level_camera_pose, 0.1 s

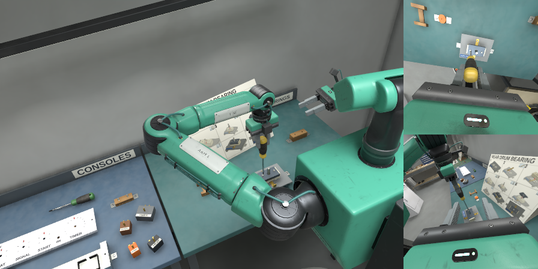R 309 773 978, -94 28 -18, -15 13 98, 55. L 129 834 871, 2 100 -3, 92 -1 38, 29. Base. Camera 1074, -8 66 75, 99 12 0
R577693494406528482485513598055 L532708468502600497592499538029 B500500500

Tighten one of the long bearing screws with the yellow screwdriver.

L532709468502600497578500563000
